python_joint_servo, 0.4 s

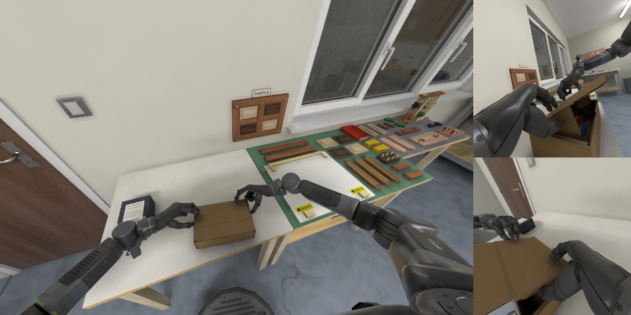R joints 40 45 -63 87 113 -43 -11, 417 -95 110, -41 62 -67, 83 55 0, 63, tips 15 8 124, 24 85 125, 7 87 125, -10 40 66, -21 39 60. L joints 13 43 -38 90 142 -43 -80, 388 101 123, 0 -80 -60, -55 50 -67, 24, tips 15 -27 124, 23 -65 126, 6 -66 126, -10 -40 66, -22 -39 59. Torso joints 389. Base. Camera 74 -13 708, 73 -11 -67, -15 -99 0
right.servo_j([0.690, 0.790, -1.095, 1.511, 1.977, -0.743, -0.200])
right.gripper.move(0.063)
right.move_thumb(0.015, 0.008, 0.124)
right.move_index(0.024, 0.085, 0.125)
right.move_middle(0.007, 0.087, 0.125)
right.move_ring(-0.010, 0.040, 0.066)
right.move_little(-0.021, 0.039, 0.060)
left.servo_j([0.219, 0.750, -0.670, 1.569, 2.471, -0.753, -1.398])
left.gripper.move(0.024)
left.move_thumb(0.015, -0.027, 0.124)
left.move_index(0.023, -0.065, 0.126)
left.move_middle(0.006, -0.066, 0.126)
left.move_ring(-0.010, -0.040, 0.066)
left.move_little(-0.022, -0.039, 0.059)
torso.move(0.389)
base.move(0.000, 0.000, 0.000)

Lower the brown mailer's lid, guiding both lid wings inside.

right.servo_j([0.737, 0.783, -1.140, 1.505, 1.959, -0.746, 0.040])
right.gripper.move(0.061)
right.move_thumb(0.017, 0.009, 0.125)
right.move_index(0.024, 0.086, 0.125)
right.move_middle(0.006, 0.086, 0.125)
left.servo_j([0.219, 0.749, -0.670, 1.569, 2.471, -0.752, -1.399])
left.gripper.move(0.023)
left.move_index(0.023, -0.066, 0.126)
left.move_ring(-0.010, -0.040, 0.065)
left.move_little(-0.021, -0.039, 0.059)
